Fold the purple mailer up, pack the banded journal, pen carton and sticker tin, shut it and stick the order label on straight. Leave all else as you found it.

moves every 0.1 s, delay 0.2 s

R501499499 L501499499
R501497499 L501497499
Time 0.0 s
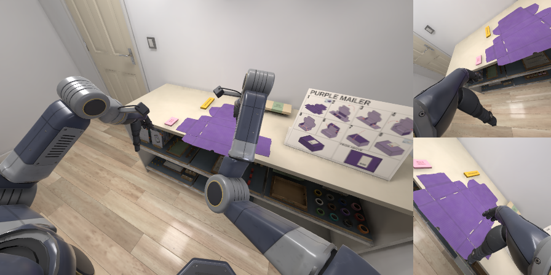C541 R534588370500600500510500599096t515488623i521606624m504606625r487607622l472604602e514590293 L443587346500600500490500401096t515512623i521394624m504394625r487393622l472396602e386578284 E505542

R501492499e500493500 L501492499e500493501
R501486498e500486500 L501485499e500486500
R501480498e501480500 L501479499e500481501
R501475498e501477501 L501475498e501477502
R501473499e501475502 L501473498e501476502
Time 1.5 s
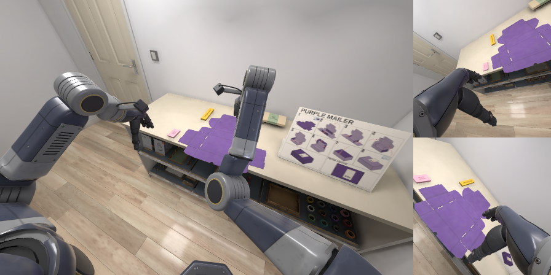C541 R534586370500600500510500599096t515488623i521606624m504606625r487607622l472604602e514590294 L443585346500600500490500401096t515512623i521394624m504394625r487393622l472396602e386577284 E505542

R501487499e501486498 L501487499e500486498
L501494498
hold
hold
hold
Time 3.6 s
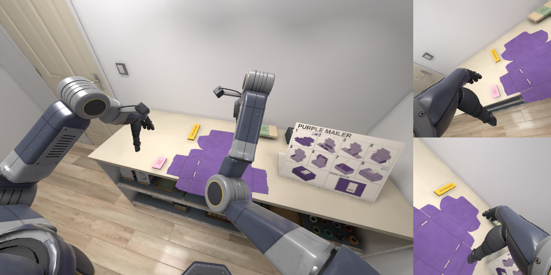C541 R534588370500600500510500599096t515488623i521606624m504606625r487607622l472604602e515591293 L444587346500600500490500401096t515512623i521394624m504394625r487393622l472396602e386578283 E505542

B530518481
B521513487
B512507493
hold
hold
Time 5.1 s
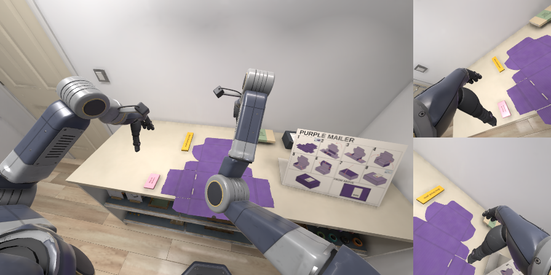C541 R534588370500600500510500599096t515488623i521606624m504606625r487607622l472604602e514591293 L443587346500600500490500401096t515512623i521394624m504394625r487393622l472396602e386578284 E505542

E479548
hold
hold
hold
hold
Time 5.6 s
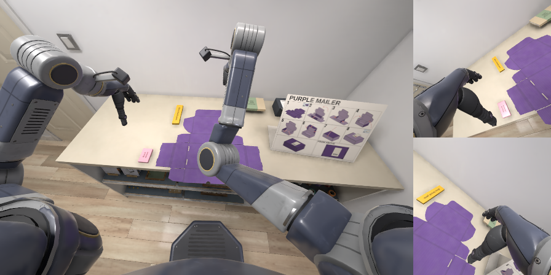C553 R521584374500600500501500600096t515488623i521606624m504606625r487607622l472604602e509587296 L434583343500600500498500400096t515512623i521394624m504394625r487393622l472396602e382574275 E500553

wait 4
Li498500500m500512501r500507501l500501501
Li496500500m500543488r500533498l502518507
Li495500500m501559464r502562474l505549500
Lm502545454r502556453l507563474
Li498500500m502521464r503532451l505545454
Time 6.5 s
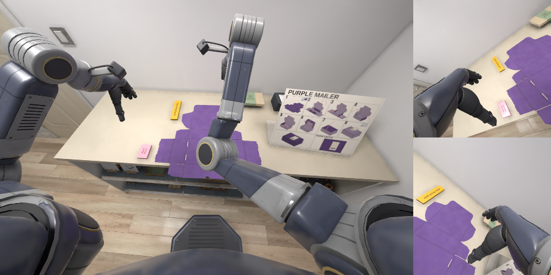C554 R520583374500600500501500600096t515488623i521606624m504606625r487607622l472604602e508586296 L433582342500600500499500400095t515512623i519394624m504410625r487404623l472400604e381574275 E500554

Lm501505484r502508471l503517458
Lm500502493
Lm500501496r500500498l501500496
Rm500499500 Lm500500497r500499496l501500498
Ri498500500m500488501r500494501l500499500
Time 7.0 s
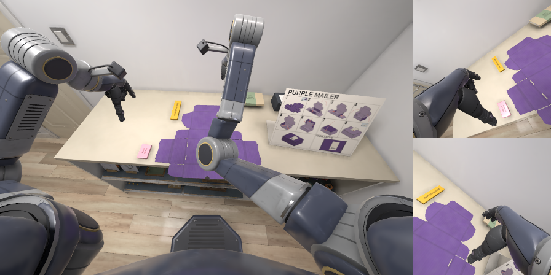C554 R520583374500600500501500600096t515488623i521606624m504606625r487607622l472604602e508586296 L433582342500600500499500400072t515512623i516395624m506456578r490461570l478461562e381574275 E500554

Ri496500500m500457488r500467498l502482507 Lr500500498
Ri495500500m502442464r502438474l505451500 Lr500500499
Rm502455454r502444453l507437475
Ri498500500m502479464r503468451l505454452
Rm501495484r502492471l503482460
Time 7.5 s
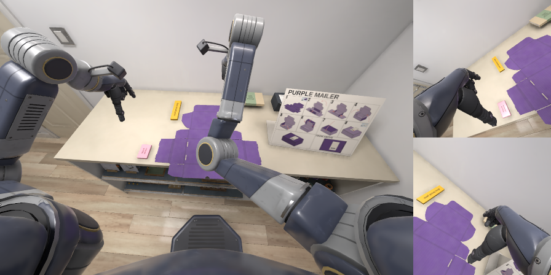C554 R520583374500600500501500600082t515488623i518606624m504564614r487572618l473584609e508586296 L433582342500600500499500400072t515512623i516395624m506456575r490460567l479461560e381574275 E500554

Rm500498493r500499490l501500479
Rm500499496l501500496
Rm500500497r500500498l501500498
R503498500r500500498l500500498
R506496502502499500500r500500498l500501498e506501504
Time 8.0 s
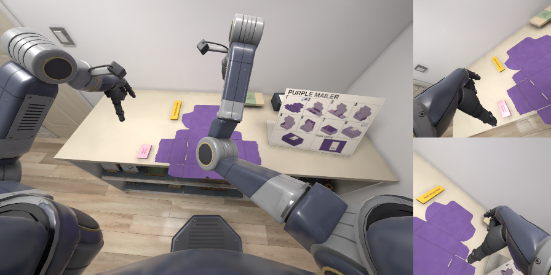C554 R520583374500600500501500600072t515488623i516605624m506544576r490540570l479538562e508586296 L433582342500600500499500400072t515512623i516395624m506456575r490460566l479461560e381574275 E500554

R509493504503498499500r500500498e511503507
R513491505504497498500e514504509
R516490506505495498500e518504511
R519488507506494497500r500501499e523505513 L501499499
R521486508507493496500e528506514
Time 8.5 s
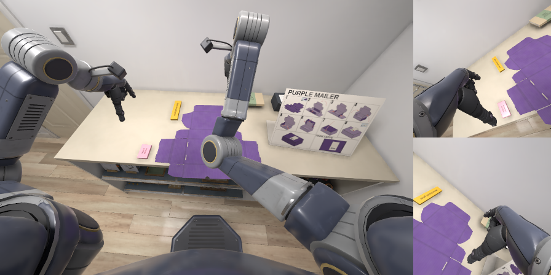C554 R524581377502600504498496600072t515488623i516605624m506544575r490540567l479539560e512587299 L433582342500600500499500400072t515512623i516395624m506456575r490460566l479461560e381574275 E500554

R523486507507492495500e532506514
R524487506507491494500e535507513
R525490505507490492500e539508511
R525493503506488491500e544509509
R525496500505487490500e547508507
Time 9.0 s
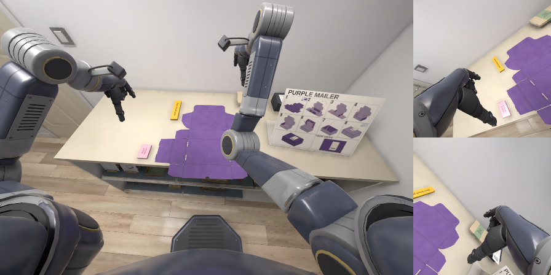C554 R535574382510598517483485597072t515488623i516605624m506544575r490540566l479539560e528590306 L433582343500600500499500400072t515512623i516395624m506456575r490460566l479461560e381574275 E500554

R526502498503486489500e549509503
R525507496501485488500e551508499
R524514493499484489500e553508495
R524521489497484489500e553509490
R523527486496484490500e551509485
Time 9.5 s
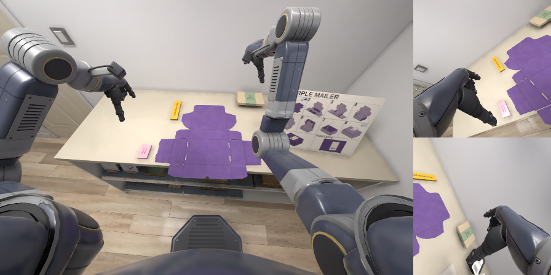C554 R549573382524593528456485588072t515488623i516605624m506544575r490540566l479539560e554595309 L433582342500600500499500400072t515512623i516395624m506456575r490460566l479461560e381574275 E500554

R522532484494484492500e549509480
R521537482493485495500e546509475
R520542480493487498500e542511471
R517544479493489501500e538511468
R513544477492491504500e533510466
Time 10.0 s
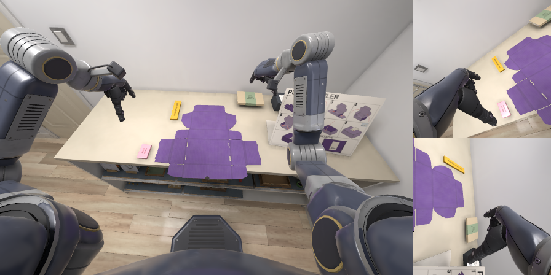C554 R561589375532590528430502572072t515488623i516605624m506544575r490540566l479539560e581600299 L433582342500600500499500400072t515512623i516395624m506456575r490460566l479461560e381574275 E500554

R509542474492492506500e528510465
R506541472493493508500e523510465
R503538471493494509500e519509466
R500533471493495510500e515507468
R497528472494496510500e512507471
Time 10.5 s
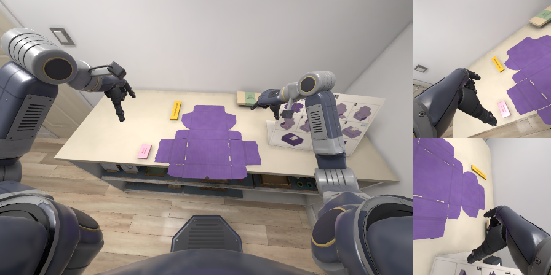C554 R566614362521596520418505558072t515488623i516605624m506544575r490540566l479539560e598607280 L432582343500600500499500400072t515512623i516395624m506456575r490460566l479461560e381574275 E500554

R495524474494497511500e509506474
R494519476495497510500e506505477
R494515479496498509500e504504480
R495512483497499508500e503503483
R496509487497500507500e501503487
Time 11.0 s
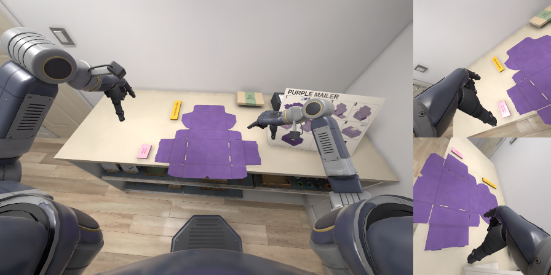C554 R564629347501599511414495551072t515488623i516605624m506544575r490540566l479539560e604610263 L432582343500600500499500400072t515512623i516395624m506456575r490460566l479461560e381574275 E500554

R496506490498500505500e501502492
R498503494499500503500e501501496
R499500497
hold
hold
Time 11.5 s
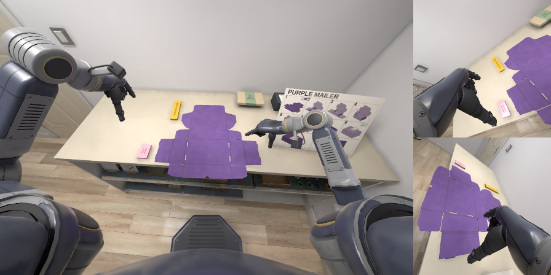C554 R561633341490599507415488551072t515488623i516605624m506544575r490540566l479539560e605612256 L432582343500600500499500400072t515512623i516395624m506456575r490460566l479461560e381574275 E500554

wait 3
R500499498
hold
hold
L506517491501507500500t500498500i500501500
L512534482502515499500t500490501i500509501
L513541478503517499500t500488501i500511501
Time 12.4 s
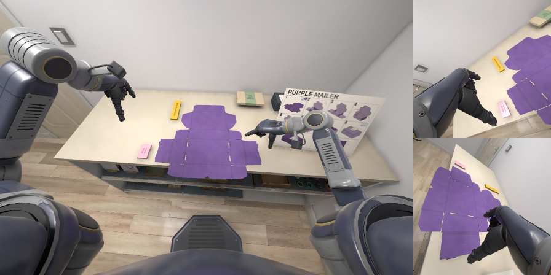C554 R561633340490599506415488551072t515488623i516605624m506544575r490540566l479539560e605612256 L432582343500600500499500400072t515512623i516395624m506456575r490460566l479461560e381574275 E500554

L513540479503517499500t500487499i499515496e505539467
L514540480502517499500t500488494i500514490e507538465
R501500499 L514540479502517499500t500487486i500515483e512537464
L514540479503517499500t500488485i501511487e516536462
L513540480503518498500t501489488i501510493e519532462
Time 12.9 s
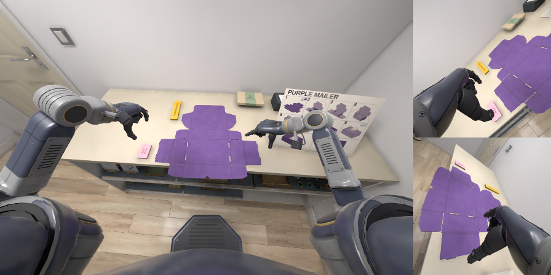C554 R561633341490599506415488551072t515488623i516605624m506544575r490540566l479539560e605612256 L440603333502600504469504405046t515496623i515413621m506456575r490460566l479461560e383595260 E500554

L513540480502518498500t501493495i500499500e520528463
L513539479502517499500t501491497i501506498m500500498r500500498l500500499e521523464
L514539479503517499500t501496499i501504499m500500499r500500499e521517465
L513537481503516499500t500497499
L508522488502510499500m500500501r500500501
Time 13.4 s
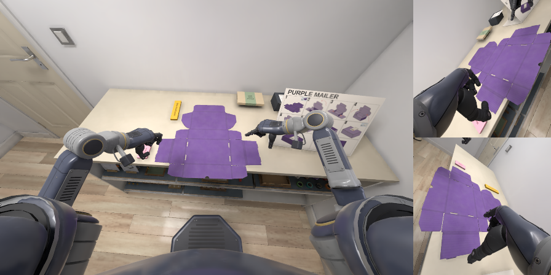C554 R561633340490599506415488551072t515488623i516605624m506544575r490540566l479539560e605612256 L447626322507600507440510420024t516480607i516424609m506456574r490460566l479461560e393611238 E500554

L502507496l500500501
Li500504499
Lt500493498i501509497m500500497r500499498l500499498
Lt501499500i500500501m501500500r499500500l500499500
Li499497501m500500501
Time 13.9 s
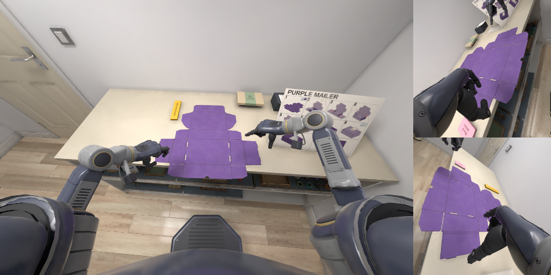C554 R561634341490599506415488551072t515488623i516605624m506544575r490540566l479539560e605612256 L451636317509599509429513431018t516477606i517430607m506456574r490460566l479461560e398615230 E500554

L499499498t500503501r500500501l500500501
L499499497
Li500499500
hold
hold
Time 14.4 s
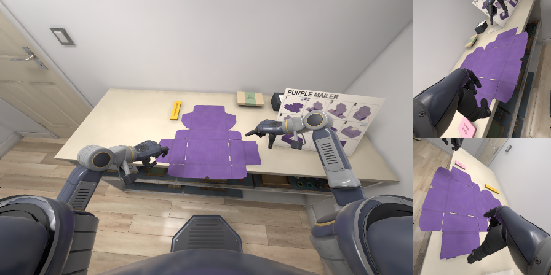C554 R561634341490599506415488551072t515488623i516605624m506544575r490540566l479539560e605612256 L450636317509599509429513431017t517476606i517430608m506456574r490460566l478460559e398615229 E500554

Le493494502
Le483485504
Le478478504
L500499499500500500500e475472505
Le478473505
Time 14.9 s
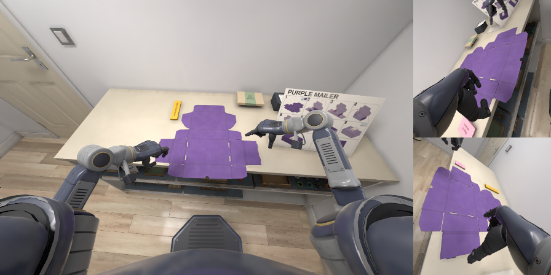C554 R561633341490599506415488551072t515488623i516605624m506544575r490540566l479539560e605612256 L451636317509599509429513431018t517476606i517430608m506456574r490460566l478460559e395612229 E500554

Le485481504
L500500499
hold
hold
R482507505499497499500 L515508497502497499500
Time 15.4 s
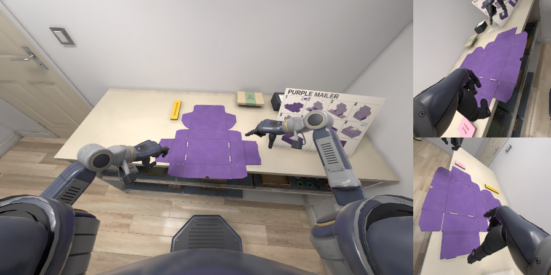C554 R561633341490599506415488551072t515488623i516605624m506544575r490540566l479539560e605612256 L451636317509599508429512431018t517476606i517430608m506456574r490460566l478460559e386601231 E500554

R464515512499494498500 L531516494503495498500e511514498
R456519515499492497500 L538519493504495497500e509511501
R457518515499492497500 L538519493505495497500e509511502
R457517514500493498500 L537518493505495497500e513516501
R457517513500493498500 L537517493504495496500e518520500
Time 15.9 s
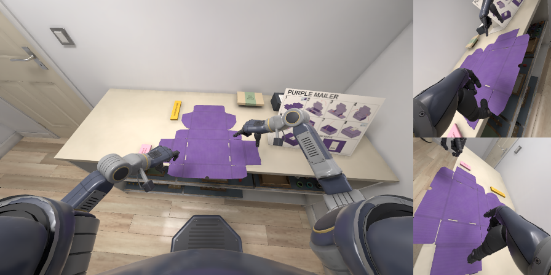C554 R546640346492600503410492543072t515488623i516605624m506544575r490540566l479539560e602612265 L464643315511598514434518427018t517476606i517430608m506456575r490460566l478460559e389605231 E500554

R457517513500493498500 L537518493504494496500e521521500
R457517514500493498500 L537518493505494497500e522521500
R459516514500493498500 L535517494505495498500e519518504
R461516513500493498500 L533517494504495498500e506509524
R464516511500494498500 L531516494503496497500e496502541
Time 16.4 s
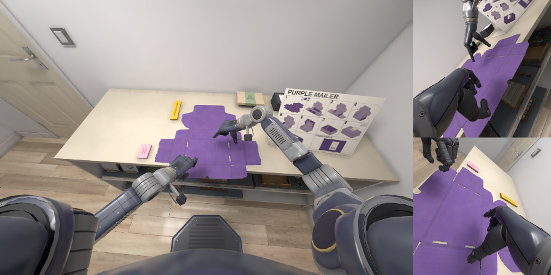C554 R523650354497600501405497530072t515488623i516605624m506544575r490540566l479539560e593609283 L484653312516596523443528422018t517476606i517430608m506456575r490460566l478460559e399616231 E500554

R468517510500495498500 L528513495503496497500e499502542
R480519507500497499500 L518508497503497498500e502501528
R492519502 L508502498e501500514
R498520499 L502500498e499499506
R500519498
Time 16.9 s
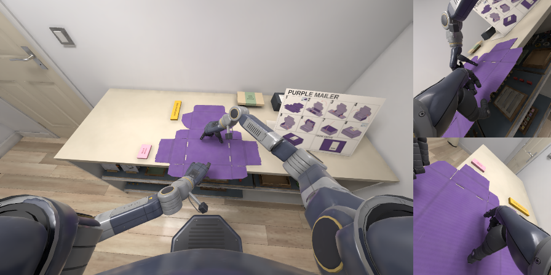C554 R507660360500600499402500521072t515488623i516605624m506544575r490540566l479539560e579606295 L498660309518594529450534421018t517476606i517430608m506456575r490460566l478460559e401619246 E500554

R502519498
Rt500503501
Rt501504502
Rt501505502
Ri500502499
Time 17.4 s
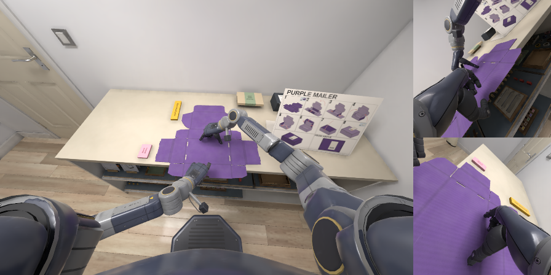C553 R506663362499600501402499521075t515485622i515605624m506544575r490540566l479539560e577607297 L498660311518594529450534421018t517476606i517430608m506456575r490460566l478460559e401619250 E500554

Rt500506502i499502499
L500500502
Rt500507502 L500500504
L500501504
Rt501508503
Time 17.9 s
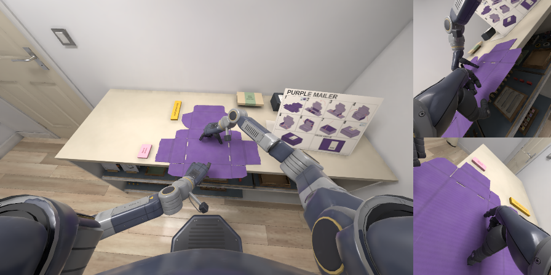C553 R506662362499600501402499521075t515485622i515605624m506544575r490540566l479539560e577607297 L498660311518594529450534421018t517476606i517430608m506456575r490460566l478460559e401619250 E500554

Rt501509503 L500500502
hold
Rt501510503
hold
Rt501510503i499501499
hold
Rt501511503i499500499
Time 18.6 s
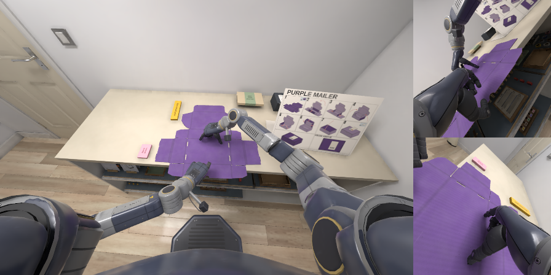C553 R507662362499600501402499521074t515486622i516606623m506544575r490540566l479539560e577607297 L498660311518594529450534421018t517476606i517430608m506456575r490460566l478460559e401619250 E500554

Ri499498500
Ri499496501
Rt501512503i499494502
Ri499491503
Rt500513504i499489504
Rt500514504i499487504
Ri499486503
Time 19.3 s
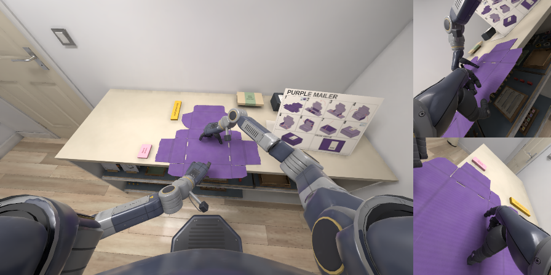C553 R506662362499600501402499521075t515485622i515606623m506544575r490540566l479539560e577607297 L498660311518594529450534421018t517476606i517430608m506456575r490460566l478460559e401619250 E500554

Rt500515504i499486503
Rt501516504
hold
Rt501517505i500487503
Rt501518505
hold
Rt501519505
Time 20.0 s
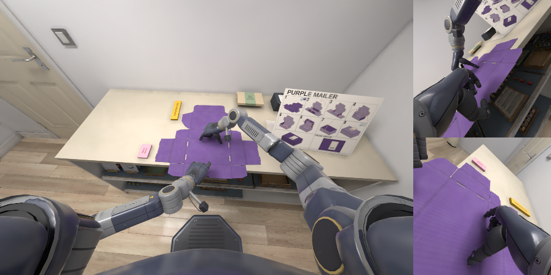C553 R506662361499600501402498521074t515485622i515604624m506544575r490540566l479539560e577607297 L498660311518594529450534421018t517476606i517430608m506456575r490460566l478460559e401619250 E500554

hold
Rt501519505
Rt501520505
hold
Rt501521505
hold
hold
Rt501521505
Rt501522505
hold
hold
Rt501523505
hold
hold
Rt501524505
hold
hold
Rt502524505
hold
hold
hold
hold
hold
hold
Rt501525505
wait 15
Ri499486504
hold
Ri499486503
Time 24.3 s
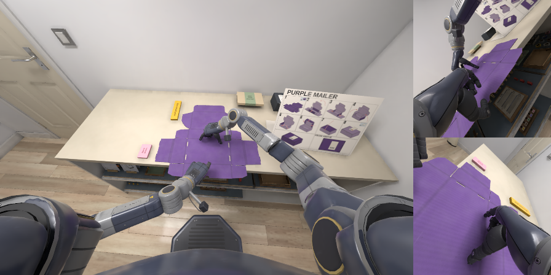C553 R506662362499600501402499521073t515487623i515606623m506544575r490540566l479539560e577607297 L498660311518594529450534421018t517476606i517430608m506456575r490460566l478460559e401619250 E500554

L500503502e499499502
L499510501503499498500e494494513
L498518498504499497500e488484537
L500518500505500497500e491476559
L501512508505501497500e498483545
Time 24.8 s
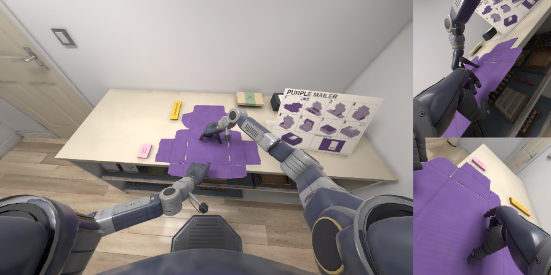C553 R506662362499600501402499521072t515487623i515605624m506544575r490540566l479539560e577607297 L498662311519593532451537421018t517476606i517430608m506456575r490460566l478460559e400617253 E500554

L502506514503500497500e502495517
L501500514
L500493514499500500500
L499486513498500502500
L500480512497500502500
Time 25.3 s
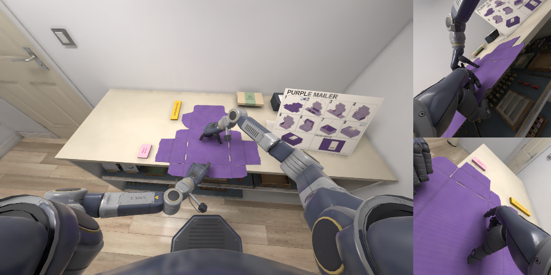C553 R506662362499600501402499521072t515487623i515605624m506544575r490540566l479539560e577607297 L499666315523590537452544424018t517477606i517430608m506456575r490460566l478460559e398611270 E500554

L499478515496499502500
L498478520495497503500
L496480524495494503500
Ri502486504 L493484527495492503500t498497498
L491489530494490503500t497496498e505492518
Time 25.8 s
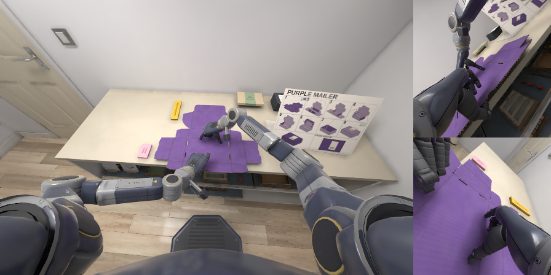C553 R507662362501600501402501522072t515487623i513605623m506544575r490540566l479539560e577607298 L498656322518593531453536420020t518479608i517430608m506456575r490460566l478460559e398606277 E500554

Ri504486504 L490494531494490503500e507493517
Rt501523504i505486504 L490499531495490503500t496495497e507495515
Ri505486504 L489504530495490502500
Rt501522504i505486504 L489510528495491502500t496495497
Ri506486504 L490513525495491502500
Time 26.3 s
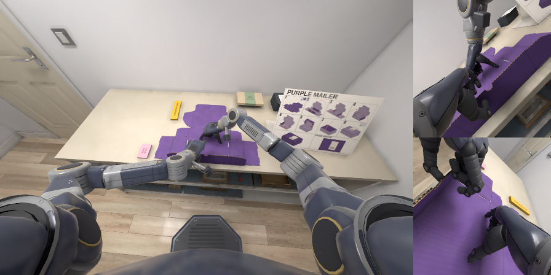C553 R507662362500600501403500523071t515488623i512606623m506544575r490540566l479539560e577607297 L494652336509597524467526409020t518478606i517430608m506456575r490460566l478460559e402603286 E500554

L493510516
Rt501521504i506486504 L497505507499498501500t499497500
Rt500521504 L498502503
Ri506486504 Lt500498501
Lt500499502
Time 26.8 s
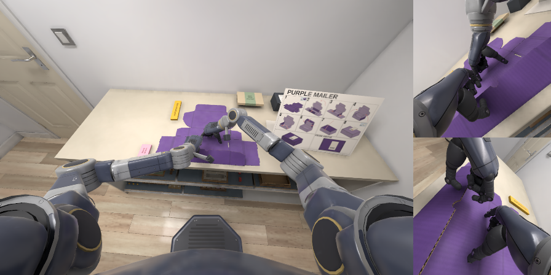C553 R507662362500600501403500523071t516488623i514606623m506544575r490540566l479539560e577607297 L491655343505598519475520405017t515475604i517430608m506456575r490460566l478460559e405604289 E500554

L498501501
Rt500520504i506486504 L495496493499500500500
Rt499520504 L493491484t500500501
L491490479497500501500t500501501e489493496
L490491477495501502500
L488490478494504502500t500501501
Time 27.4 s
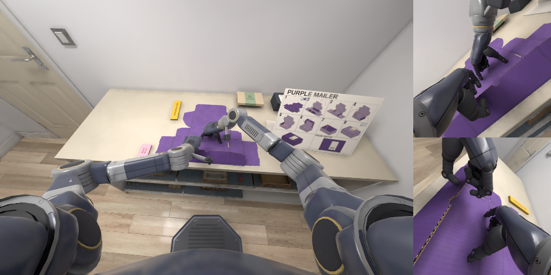C554 R507662362500600501403500523071t516488623i515606624m506544575r490540566l479539560e577607297 L489653340505598519475519405016t516474606i517430608m506456575r490460566l478460559e403603286 E500554

L485488480493507502500
Rt498519504 L480484484494510502500
L474482488496513502500t501500499
L467489491498515501500e464454476
L462498493499515500500e465451468
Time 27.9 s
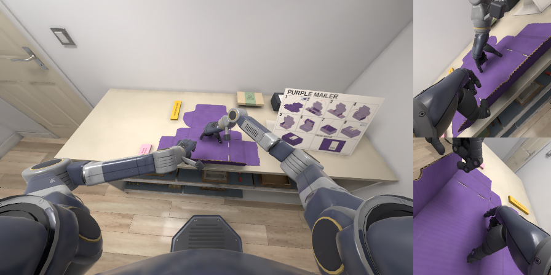C554 R507662362500600501403500524071t516488623i515605624m506544575r490540566l479539560e577607297 L481646328503600509466509407018t516476607i517430608m506456575r490460566l478460559e393594284 E500554

Rt497519504 L459503494500514499500e471449466
L460505496500513499500
Rt497518504 L475504499500508499500
L492501501
L500501501500501500500
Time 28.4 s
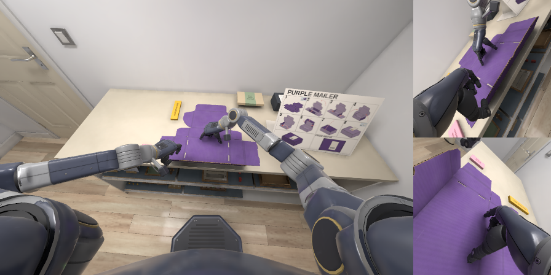C553 R507662362500600501403499524071t516488623i515605624m506544575r490540566l479539560e578607297 L461644324504600507442508419018t517476606i517430608m506456575r490460566l478460559e377567269 E500554

hold
Rt497517504
L501500500
hold
Rt497516504
Rt497516503
hold
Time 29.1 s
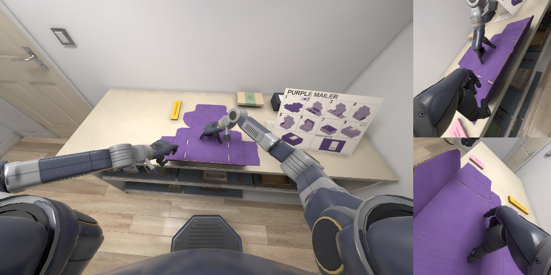C553 R507662362499600501403499524071t515488623i515605624m506544575r490540566l479539560e578607296 L459644324505600507440509421018t517476606i517430608m506456575r490460566l478460559e376564268 E500554

Rt497515503
Rt495515503
Rt495515503
Rt496515503
Rt493516503
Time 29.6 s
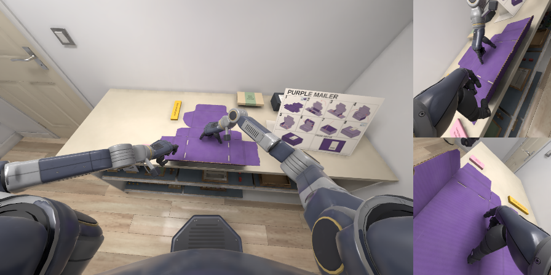C553 R507662362499600501403499524072t515487622i515604624m506544575r490540566l479539560e578607296 L459644324505600507440509421018t517476606i517430608m506456575r490460566l478460559e376564268 E500554

Rt496516503
hold
Rt496516504
hold
Rt496517504
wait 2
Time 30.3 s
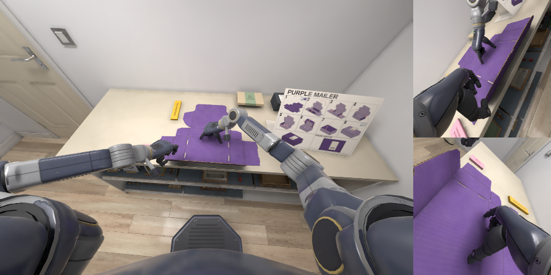C554 R507662362499600501403499524072t515487623i515604624m506544575r490540566l479539560e578607296 L459644324505600507440509421018t517476606i517430608m506456575r490460566l478460559e376564268 E500554

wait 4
Rt497516503 L499514502
L498528504500502500500
Ri504487503 L497533505
L498530506500502500500
L500523511
